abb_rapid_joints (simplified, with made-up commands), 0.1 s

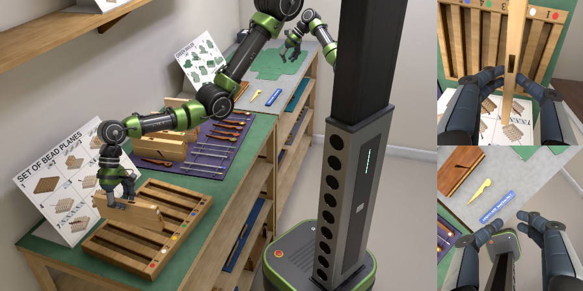R joints 18 -1 120 43 -101 91, 503 -269 219, 34 -6 -94, -18 -98 0, 22, tips 0 -20 146, 12 19 147, -12 19 147. L joints 82 37 61 -24 -74 -143, 122 847 177, -2 -14 -99, -49 87 -11, 13, tips 0 15 144, 12 -14 146, -12 -15 146. Torso joints 830. Base. Camera -811 1113 972, 69 -47 -55, -61 -79 -8
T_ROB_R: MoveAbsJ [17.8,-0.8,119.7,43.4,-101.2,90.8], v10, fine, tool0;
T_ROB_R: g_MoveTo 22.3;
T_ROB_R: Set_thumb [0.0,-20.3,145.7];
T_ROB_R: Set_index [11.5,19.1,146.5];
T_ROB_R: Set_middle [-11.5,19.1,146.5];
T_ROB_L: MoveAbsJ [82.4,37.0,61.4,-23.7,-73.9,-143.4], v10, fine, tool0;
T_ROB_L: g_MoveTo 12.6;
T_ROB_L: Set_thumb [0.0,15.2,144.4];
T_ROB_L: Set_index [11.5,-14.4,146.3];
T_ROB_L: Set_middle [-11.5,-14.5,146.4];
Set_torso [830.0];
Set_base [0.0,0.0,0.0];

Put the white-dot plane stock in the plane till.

T_ROB_R: MoveAbsJ [17.7,-0.8,119.7,43.3,-101.1,90.8], v10, fine, tool0;
T_ROB_R: g_MoveTo 22.2;
T_ROB_R: Set_thumb [0.0,-19.9,145.8];
T_ROB_R: Set_index [11.5,18.8,146.5];
T_ROB_R: Set_middle [-11.5,18.8,146.5];
T_ROB_L: MoveAbsJ [82.7,37.2,55.9,-24.1,-65.6,-145.2], v300, fine, tool0;
T_ROB_L: g_MoveTo 0.0;
T_ROB_L: Set_thumb [0.0,-3.9,136.2];
T_ROB_L: Set_index [11.5,2.1,139.2];
T_ROB_L: Set_middle [-11.5,2.5,139.3];
